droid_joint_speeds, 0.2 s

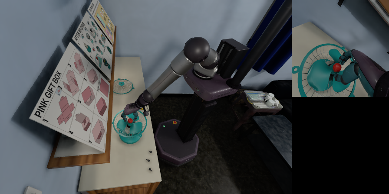R joints -28 61 -25 104 -7 -13 43, 578 38 181, -1 1 -100, 96 -27 -1, 40, tips 15 20 124, 24 74 125, 6 74 126, -10 40 66, -22 39 60. Torso joints 895. Base. Camera 730 540 957, -30 -62 -73, -93 37 8

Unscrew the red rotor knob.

[-1.04, 0.68, -1.08, -0.53, 1.41, 1.69, 1.19, 0.59, 0.000, 0.000, 0.000, 0.000, 0.000, 0.000, 0.000, 0.000, 0.000, 0.000, 0.000, 0.000, 0.000, 0.000, 0.000, 0.001, 0.000, 0.000, 0.00]
